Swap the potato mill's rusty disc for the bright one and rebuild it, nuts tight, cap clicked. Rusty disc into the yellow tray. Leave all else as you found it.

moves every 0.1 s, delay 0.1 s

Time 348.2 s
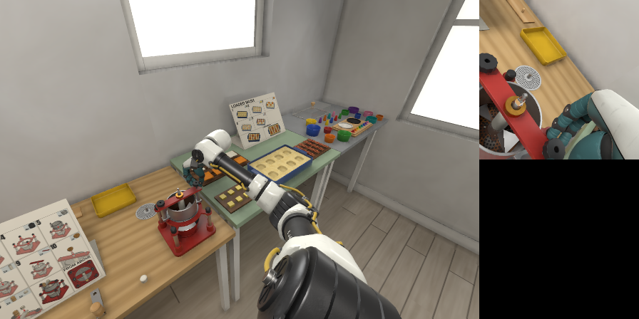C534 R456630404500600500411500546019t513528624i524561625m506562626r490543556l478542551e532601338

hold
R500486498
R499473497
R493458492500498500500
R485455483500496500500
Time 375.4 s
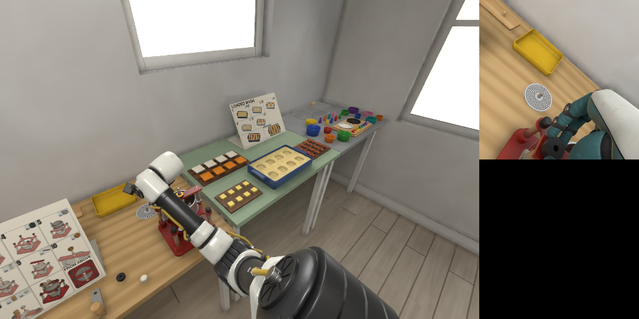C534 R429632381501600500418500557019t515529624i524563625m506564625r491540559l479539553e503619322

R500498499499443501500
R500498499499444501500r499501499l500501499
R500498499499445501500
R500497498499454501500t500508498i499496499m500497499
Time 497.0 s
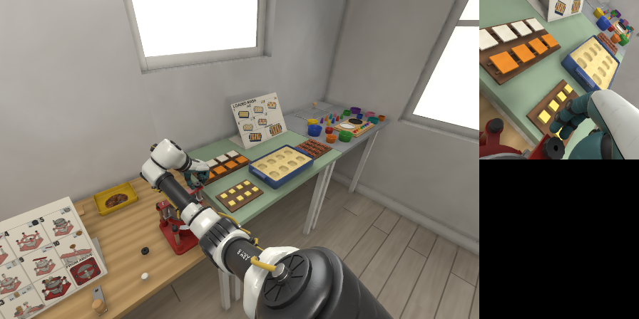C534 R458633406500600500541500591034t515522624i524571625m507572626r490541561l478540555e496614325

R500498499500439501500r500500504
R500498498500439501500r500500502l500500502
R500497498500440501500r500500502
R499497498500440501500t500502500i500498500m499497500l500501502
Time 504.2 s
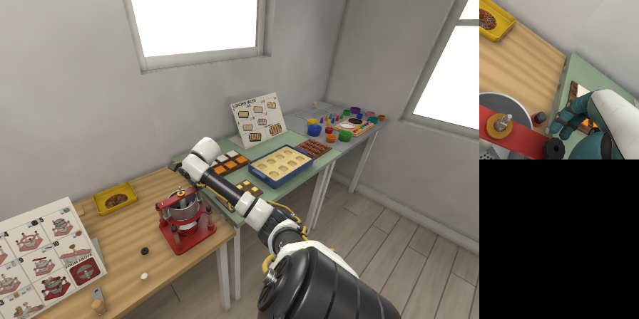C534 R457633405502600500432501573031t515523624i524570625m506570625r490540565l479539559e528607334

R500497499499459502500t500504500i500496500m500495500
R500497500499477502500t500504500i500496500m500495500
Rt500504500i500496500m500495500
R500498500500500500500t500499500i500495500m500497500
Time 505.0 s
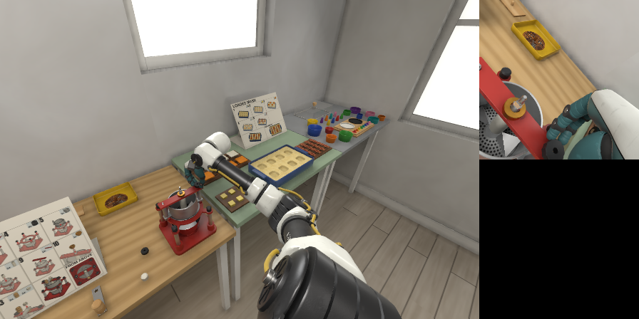C534 R457632405500600500420500560022t515524625i524560626m507564625r490540566l479539560e532603337

R500499499500558500500t501513497i499496498m500494498r500500497l501501498
R500498499501560500500t501516496i499494497m499492497
R500498499501560499500t501514497i499494498m499492497r500500497l501500497
R500498499500560499500r500500497l500500498
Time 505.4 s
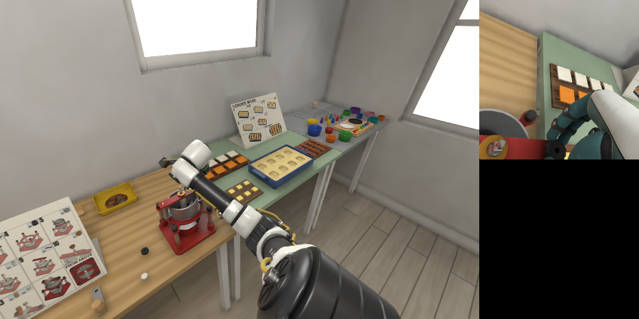C534 R457633405499600500496500600018t515528624i524559625m506563625r490540563l479540557e511616327

R501498499499561499500m500492497l500500498
R501498498500561499500r500500497l500500498
R501498497500558499500l500501498
R500498497500552499500r500501497l500501498
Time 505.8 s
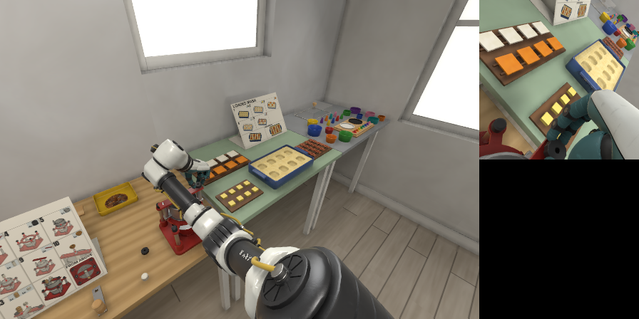C534 R458633406499600500570500571018t515528624i524559625m506564625r490540560l479540554e487609325

R500498497499546499500t501511497r500500498
R500498497499531499500t500505499i499498499m500496499r500500499
Rt500499500i500501500m500501500r500499501l500499501
R501498497500492500500t500497500i500502500m500502500
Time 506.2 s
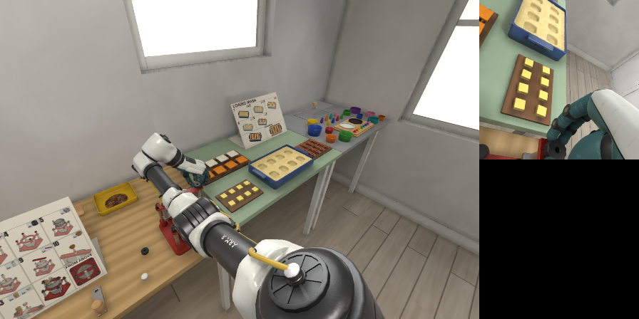C534 R458633405500600500594500534020t515528624i524561625m507565625r490540558l478540553e476596328

R501498497500474500500t500495500i500504500m500504500r500500501
R501498498500462500500t500494500i500509500m500506500r500500502l500500502
R500498499500453500500t500497500i499510500l500500503
R500499499500445500500m500502500r500500502
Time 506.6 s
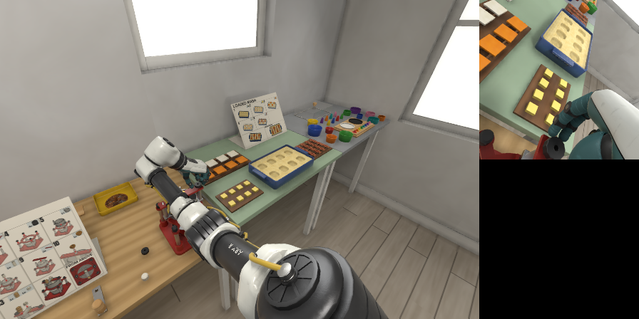C534 R458633405500600500569500572033t515522624i524570625m507571625r490540561l478540556e486609325

R501499499500441500500i500502500r500500502
R501498499500440500500i500499500r500500502l501500502
R500497499500439501500r500500502
R499497499499440501500i500499500r500500502
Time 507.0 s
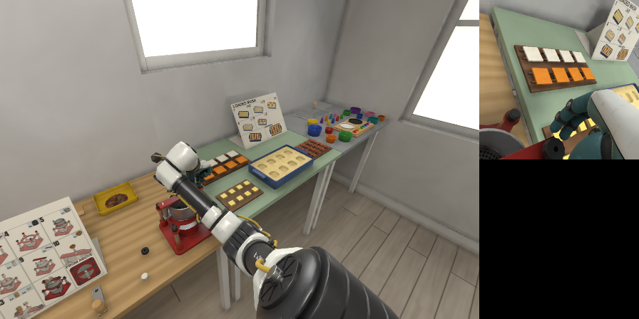C534 R458633406501600500494500600034t515522624i524571625m507571625r490540563l479540558e511616327

R499498498499440501500r500500502l500500501
R499498498499442501500t500505500i500496500m500495500r500500502
R500497498500446501500
R500496499500453502500i500495500m500494500
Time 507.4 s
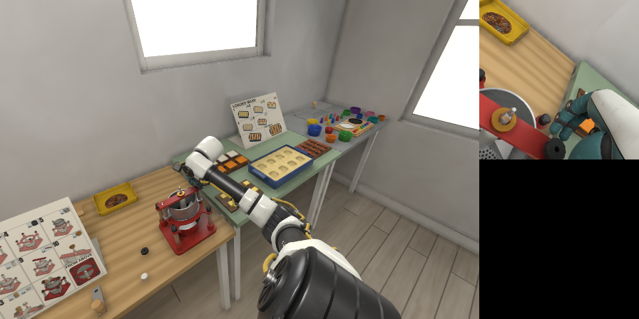C534 R457633405502600500424501565027t515526624i524568625m507567626r490540566l479540559e530606335

R500497500499470502500t500504500i500495500m500494500
R499497501499487501500t500499500i500496500m500494500
R500498500i500495500m500500499
Ri500495500
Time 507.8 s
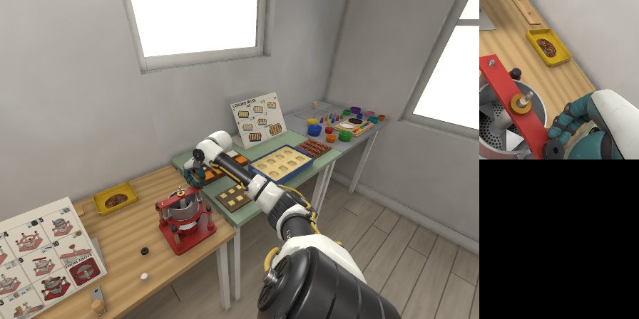C534 R457633405501600500409500542023t516524625i524563625m507563626r490540566l479540559e531602338

Ri500495500
Rt500502500i500499500m500499500
Rt500507499i499498499m500497500
R500498499500506500500t500509498r500500497l500500498
R500498499500522500500i499497499m499497499
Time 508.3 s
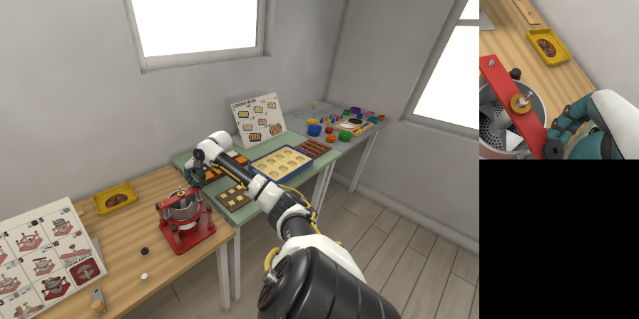C534 R457633405500600500410500543021t516526625i524561626m507563625r490540566l479540559e531602338

R500499499500539500500t500508498i500496498m499496498r500500497l501500497
R500498499500551500500t501509498i499495498r500500497
R500498499501557500500t501511498i499494498m500495498l501501498
R499498499501560500500t502512497r500500497l500500498
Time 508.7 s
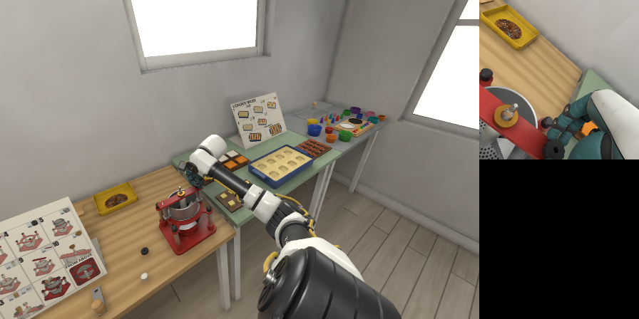C534 R457633405500600499446500584020t515527624i524561625m506563625r491540561l479540556e524611332

R499498499500561500500t502513497i499493498m500494498r500500497l500500498
R500498498500561499500l500500498
R500498498500560499500r499501498l500501498
R500498498500560499500l500501498
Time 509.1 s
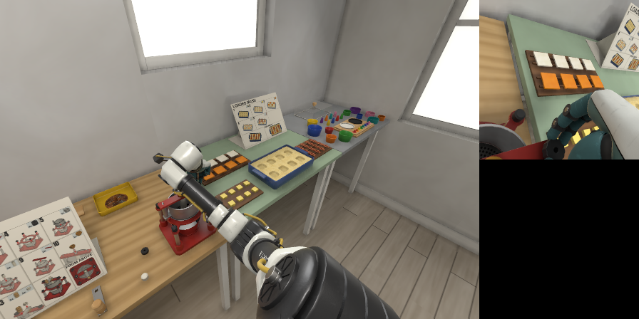C534 R458633406499600500525500597019t515527624i524560625m506563625r491540558l479540553e498615325

R500498498499559499500
R500498497499553499500r500501499l500501499
R500498497500546499500
R500498497500533499500t501506499i499497499m500497499
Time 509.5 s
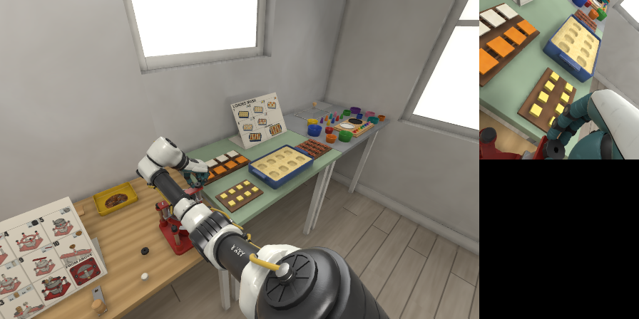C534 R458633406499600500581501559019t515527624i524560625m506563625r490541557l478541552e483605326

Rt500499500i500501500m500501500r500499501l500499500
R500498497499494500500t500497500i500502500m500502500
R500498498499475500500t500495500i500504500m500504500
R501498498500463500500t500495500i500508500m500506500r500500502l500500501
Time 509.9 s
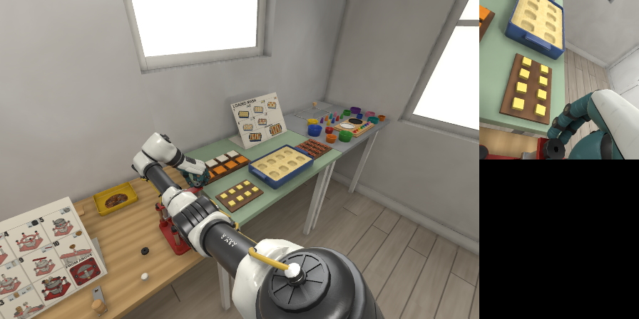C534 R458633405500600500591500541024t515525624i524563625m506565625r490540558l478541552e479601327

R500498498500453500500t500498500i500509500m500506500r500500504l500500503
R500498498500446500500i500505500m500503500r500499504l501499503
R501498499500442500500r500501504l501499506
R501498499500440500500r500501503l501499504
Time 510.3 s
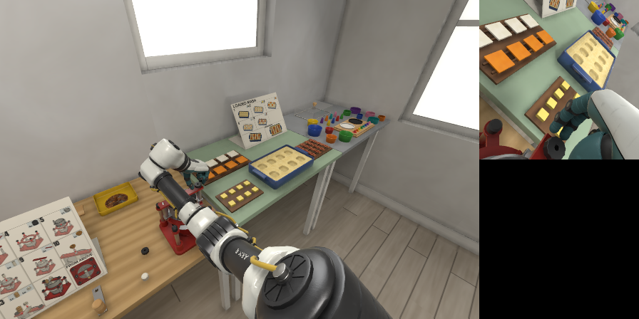C534 R458633405500600500547500588034t514522624i524572625m506571625r490540562l478540555e497615325

R500498499500439501500r500501503l500499504
R499498499500439501500
R499498498500439501500r500500502
R500497498500441501500t500505500i500495500m500495500
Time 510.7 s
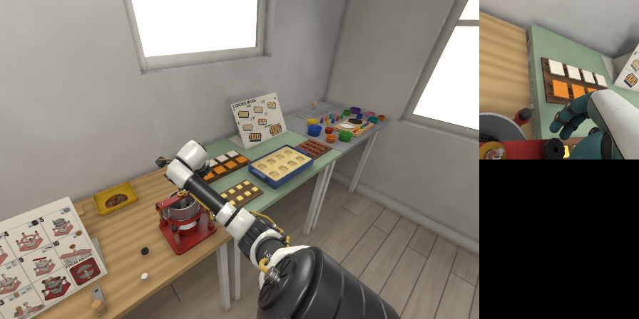C534 R457633405501600500466500594034t515522624i524571625m506571625r490541565l478539559e522612331

R500497498499445501500
R500497499499451501500t500505500i500495500m500495500
R499497500499468502500t500504500i500495500m500495500
Rt500499500i500495500m500495500
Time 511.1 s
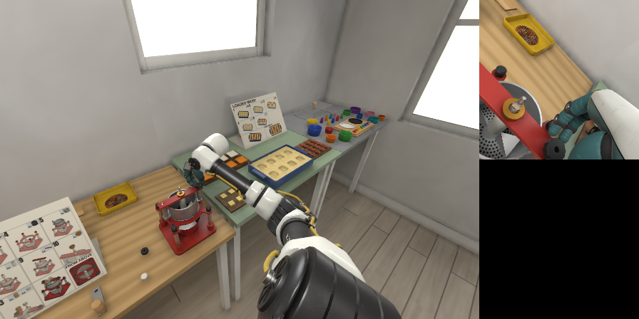C534 R457633405501600501412501548024t515527624i524566625m506566625r490541566l478539560e531602337

Ri500495500m500497500
Ri500495500m500500499
Ri500495500
Rt500502500i500498500m500499500
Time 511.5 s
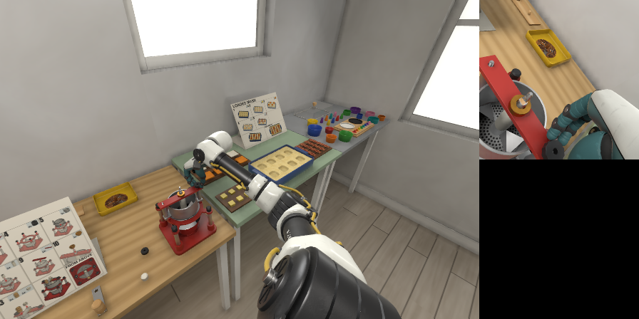C534 R457632405500600500410500543022t515524625i524560626m506563625r490541566l478539560e532601338

Rt500507499i499498499m500497500r500500499l501500499
Rt500511498i499496498m500495499r500500497l501500497
R501499499500501500500t500510498
R500498499500510500500t501514496i499493497m500494497r500500497l501500497
R500498499500523500500t501520494i498490497m499491496r500500497l501500497
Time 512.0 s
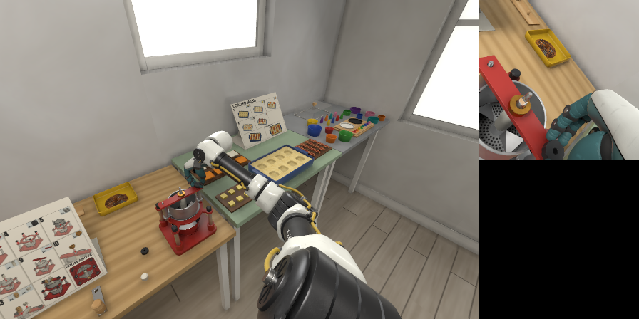C534 R457633405500600500410500544020t516526625i524560625m506562625r490540563l479539557e532602337

R500498499500531500500t501520494
R500498499501534500500t502521494i498490497m499490496r500500497l500500498
R500498499501534499500m500490496l500501498
R500498498500535499500r500501497
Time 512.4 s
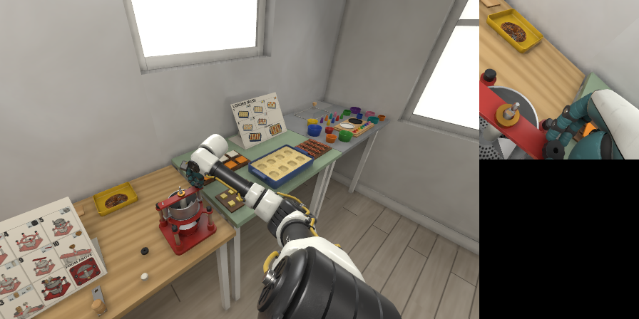C534 R457633405499600500436500577018t514527624i524559626m506562625r491540560l479539554e528609333

R500498499500534500500t503523492i497488495m500488495l500501498
R500498499500534500500t503521494i497489496m500489496r499501498
R500498499500534499500t504524492i497488495m499488495l500501499
R500498498500534499500t504527491i497487495m499486494r499501499
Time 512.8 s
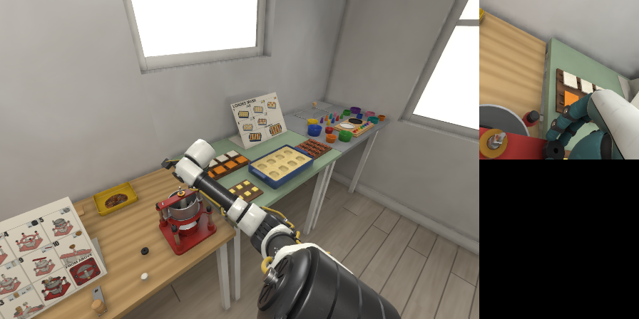C534 R457633405499600500479500598018t514527624i524559625m506562625r490541557l479540552e514615328

R500498498500534499500t505529490i497486495l500501499
R501498498500534499500r500501499
R501498498500534499500r500501499
R500499498500534500500
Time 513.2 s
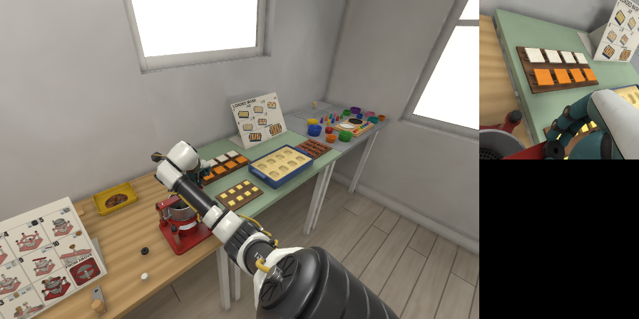C534 R458633405500600500520500598018t515528624i524559626m505562625r490542556l478541551e503616326

R500499498500534500500
R500498498500534500500
R500499498500534499500
R500499498499534499500
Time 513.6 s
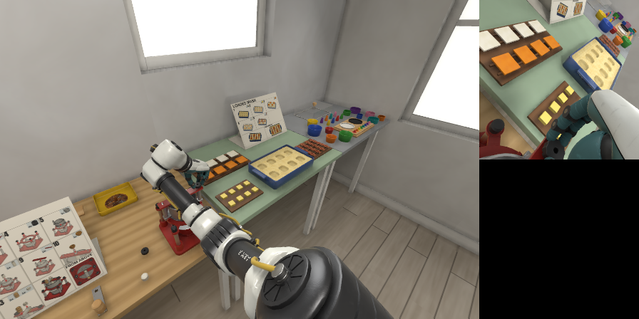C534 R458632405500600501567500575017t515528624i524559626m505562625r490543556l478541551e486609325

R500499498499534500500
R500499498500533500500
R500498497500524500500
hold
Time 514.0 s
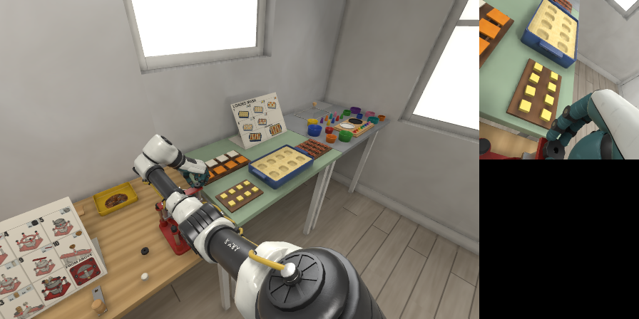C534 R458633405501600501593499537017t514528624i524559626m506562626r490543556l478541551e476597328

hold
hold
Rt505524492i498487495m500487494
Rt502510498i499494498m500495498
R500499498500499501500t500499500i500501500m500501500
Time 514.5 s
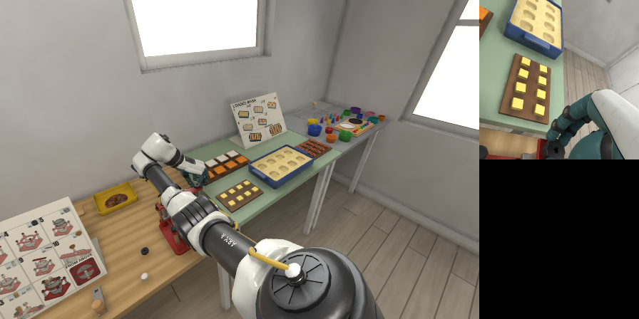C534 R458632405500600500594499533018t514528624i524559626m506563626r490543556l478541551e475596328

R500499498500487501500t500497500i499503500m500503500
R501499498499472500500t500496500i499504500m500504500
R501499498500461500500t501492499i500511499m500507499r500500503l500500502
R501498499500452500500t501497500i500511499r500499504l500499503
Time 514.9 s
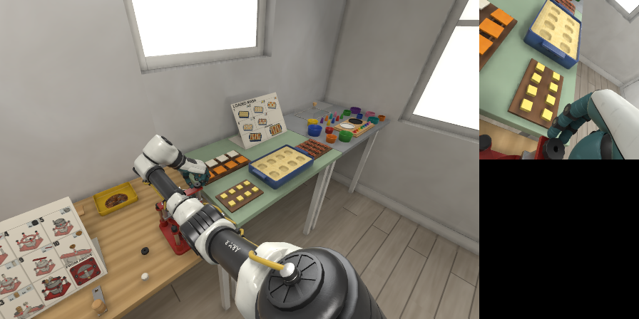C534 R458633405500600500580500560029t514523624i524566626m506568626r490542557l478541551e483606326

R501498499500444500500i500508499m500503500r500498507l501498506
R501497500500441500500i500501500l500499504
R500498499500440500500t501501500i500498500r500500503l500500503
R500498499500440501500r500500502l500500502
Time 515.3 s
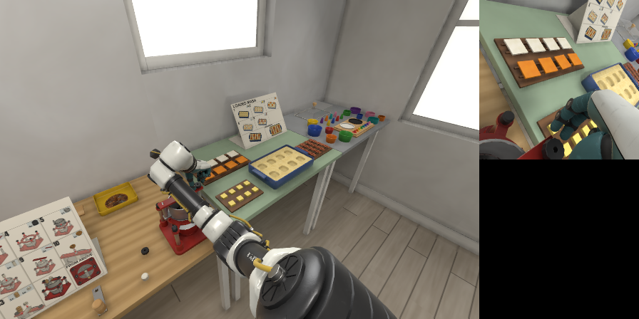C534 R458633406501600500514500599034t514522624i524572625m506571626r490541563l478540557e504616326

R500498498500439501500r500500502
R500497498500440501500
R499497498500442501500t500505500i500496500m501495500r500500502l501499502
R499497499499446501500
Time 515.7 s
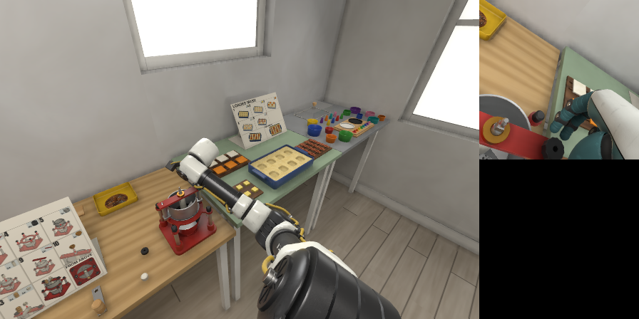C534 R457633405502600500436501577032t515523624i524570625m506570626r490541565l478539559e528608333

R500497499499454502500i500496500m500494500
R500497500500472502500t500504500i500496500m500494500
R500497500500489501500t500499500i500496500m500494500
Ri500496500m500499499
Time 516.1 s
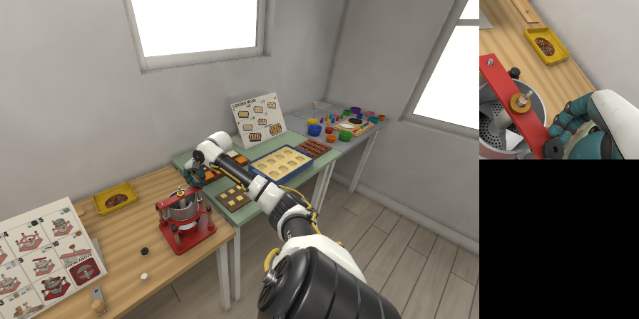C534 R457633405500600501410500543023t516526625i524565625m507563626r490541566l479539560e532602337

Ri500496500
Ri500496500
Ri500496500
Rt500506499i499499500m500498500r500500499
Rt500514497i499496498m500495498r500500497l500500498
R500498499500502500500t500515497i499495498m500494498l501500497
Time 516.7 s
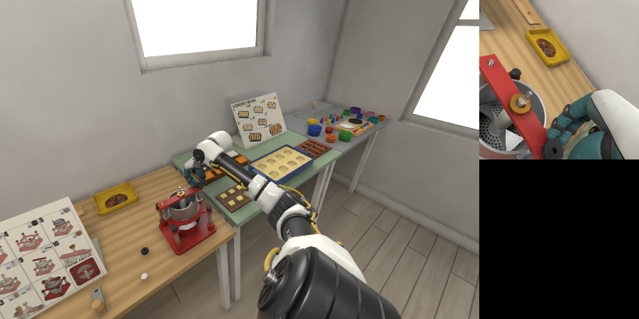C534 R457633405500600500410500543021t516526624i524562626m506563625r490541566l479539560e532601338

R500498499500513500500t500514496i499493497m499494497r500500497
R500498499500525500500t501516495i498492497m499492497r500500497l501501497
R500498499500532500500t502519494i498491497m499491496r500500497
R500498499500534500500r500500497l500500498
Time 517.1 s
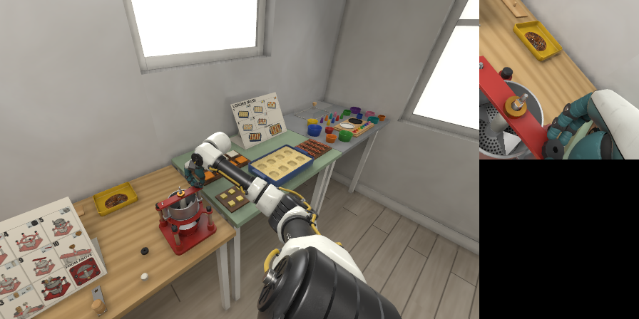C534 R457633405500600500421500562019t513528624i524561625m506563625r490541562l479539556e531605335

R500498499501535500500r500500497l500500498
R500498499501535500500t506521494i498491497m500489496l500500498
R500498499500534500500t508524492i498490496m500488495r500501497l500501498
R500498499500533500500t509526491i498489496m499486494l500501498
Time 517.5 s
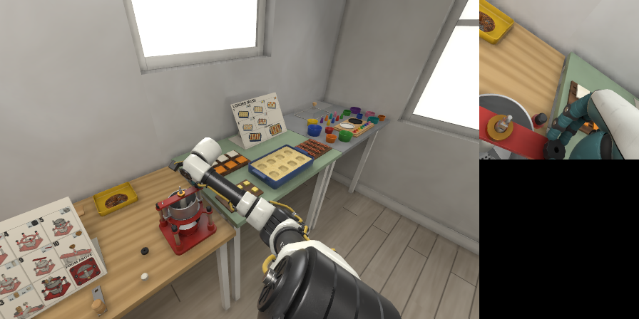C534 R457633405500600500453500588018t511528624i524560625m506563625r490540559l479539553e525611332

R500498499500493500500t510527491
Rt511526490r500501499l500501499
Rt512527490
hold
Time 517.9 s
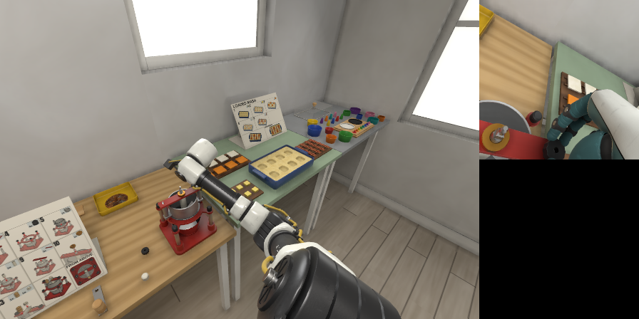C534 R457633405499600500458500591017t514529624i524560625m505562625r490542557l478541551e524612331

Rt508526490i498488495r499501499l500501499
Rt505519494i498491497m500491496l500501500
Rt501505499i499497499m500497499r501500500l500500501
Rt500499500i500501500m500501500r501499501l500499501
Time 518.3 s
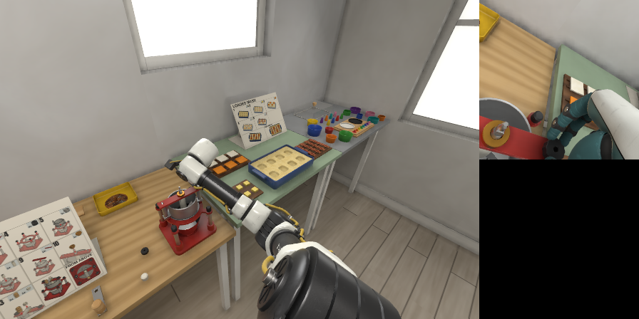C534 R457633405499600500457500591018t514528624i524560625m505562625r490543556l478542551e524612331

Rt501497500i500504500m500503500
R500496498t501496500i500507500m500505500
R500486498t502491500i500513500m500510500r499499504l501499503
R499473498t501494500i500509500m501508500
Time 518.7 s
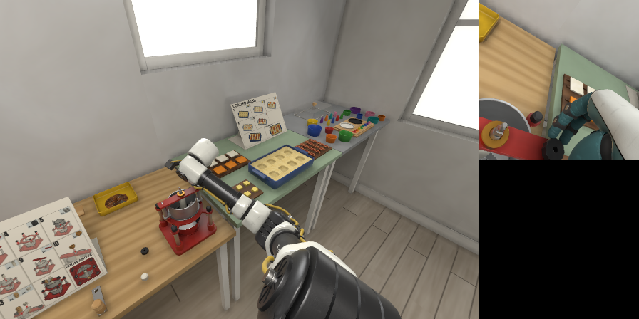C534 R457632405499600500458500591027t514524624i524566625m505567625r491542557l478541552e523611332

R496456496501499500500t501497500
R489450490r500500505l501498503
R473466477500497500500l501498503
R457491465500495499500r500500504
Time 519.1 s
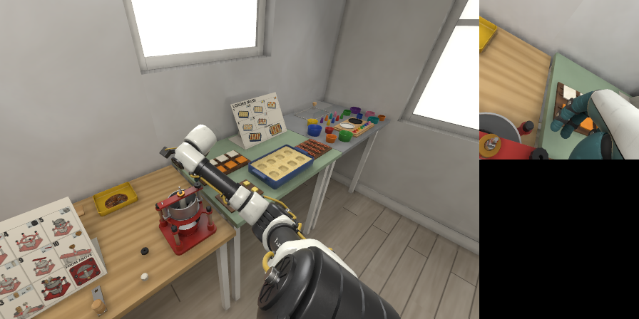C534 R454616403499600501457499590039t515519624i524573625m506574625r490540563l479539556e516608334

R446509457500493499500l500500502
R445515456500493499500
R447518458500494500500
R449522459500494500500l500501501
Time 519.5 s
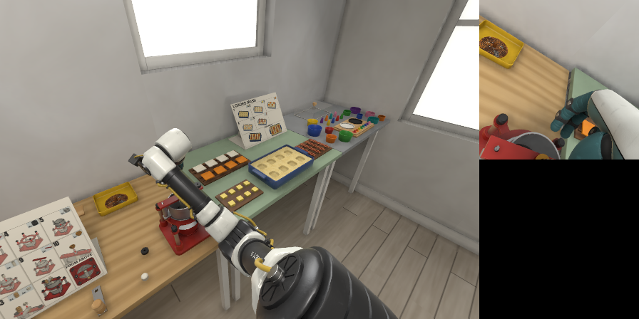C534 R437619389500600500450500587039t515519624i524573625m506574625r490540566l479538559e499616324

R453529461500494500500
R457537464500495499500
R463546470500496500500
R470554475500496500500
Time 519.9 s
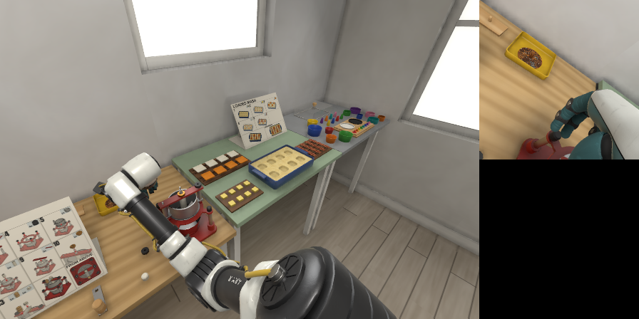C534 R416633373501600500443500582039t515519624i524573625m506574625r490541566l479539559e480623304

R480561482
R488565488
R495566495501499501500
R499561498
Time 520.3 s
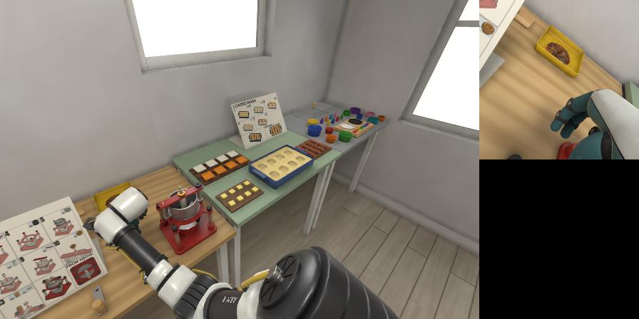C534 R408658367501600500440501580039t515519624i524573625m506574625r490541566l479539560e481627295

R501548499
R501532499
R501515500
hold
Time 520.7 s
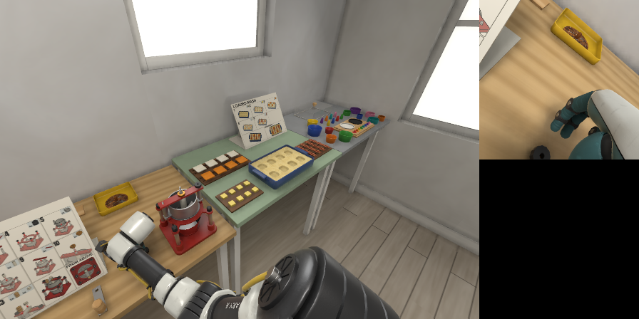C534 R408676366500600500440500580039t515519624i524573625m506574625r490541566l479539560e483628294

hold
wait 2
R501499499
R502505498
R503511498
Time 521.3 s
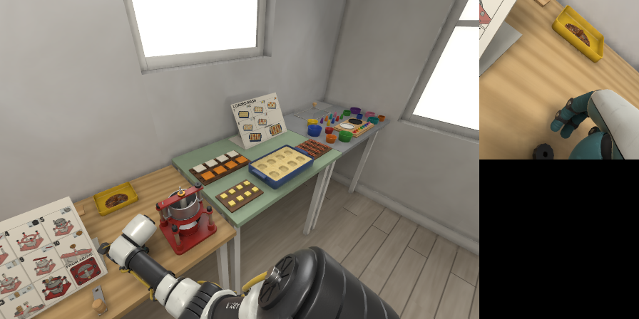C534 R408676367500600501440499580039t515519624i524573625m506574625r490541566l479539560e483628294

R502514498
R501513499t500505500i500496500m500496500
R500508499500500500500
Rm500496500
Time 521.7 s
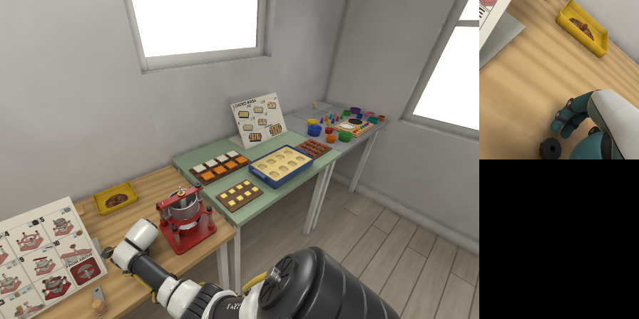C534 R409682367500600500440500580035t515522624i524571625m506572625r490541566l479539560e483628294

R500498499t500503500i500497500m500496500
Rt500503500i500497500m500496500
Rt500503500i500497500m500496500
Rt500504500i500497500m500496500
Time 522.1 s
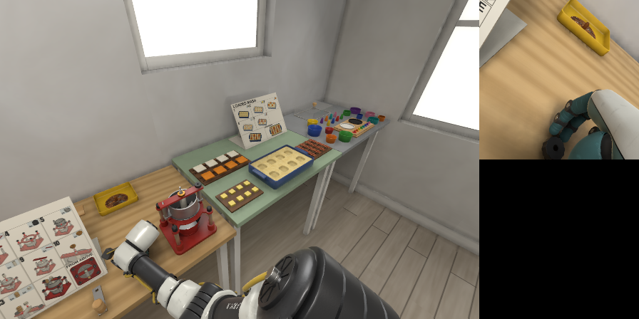C534 R409683367500600500440500580026t515526624i524567625m506567625r490541566l479539560e483628294

Rt500504500i500497500m500496500
Rt500501500i500497500m500496500
Rt500499500i500496500m500501500
Rt500504499i499500500m500499499
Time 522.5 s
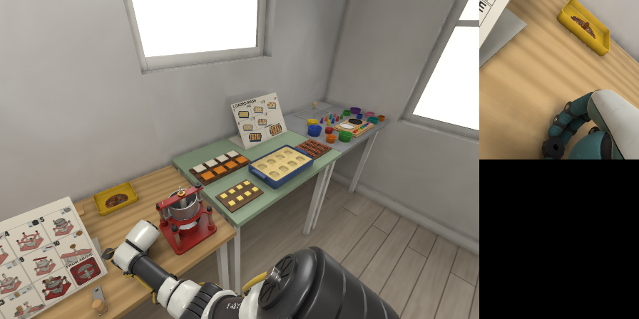C534 R409683367500600500440500580022t515527625i524564625m506563625r490541566l479539560e483628294

Rt500511497i499499499m500497498r500500498l500500498
Rt500510498m500496499r500500497l501500497
Rt500509498i500497499
Ri500496499m500495498r500500497l501501497
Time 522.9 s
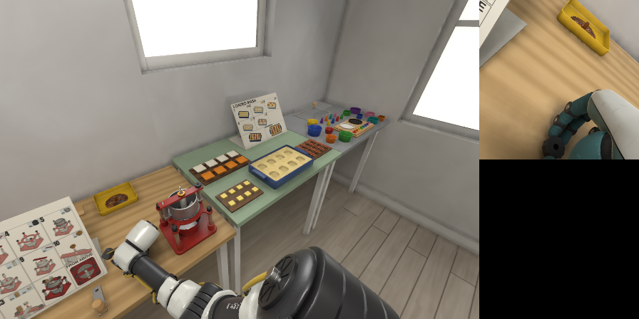C534 R409683367500600500440500580020t515529624i523565625m506564625r490540563l479539557e483628294

Rm500494498r500500497
Rt500509498i499495499l500500498
Rr500500497l500500498
Rl500500498
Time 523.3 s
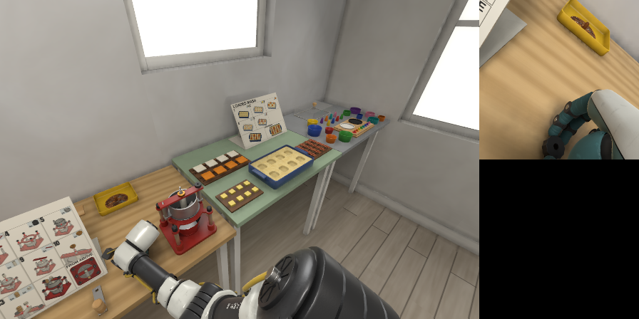C534 R409683367500600500440500580020t515529624i524565625m506564625r490540560l479540554e483628294

R500496499t500511497r500501497l500501498
R500487499l500501498
R500474499
R500456499r500501499l500501499
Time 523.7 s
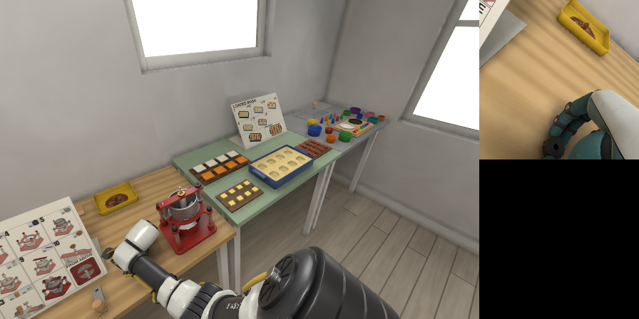C534 R408680367500600500440500580020t515529624i523565625m506564625r490541557l479541552e483628294

R501443498
R501434499m500494498r499501499
R501431500500498499500t501512497i499495499r499501499
R503431502500493499500t501513496m500493497
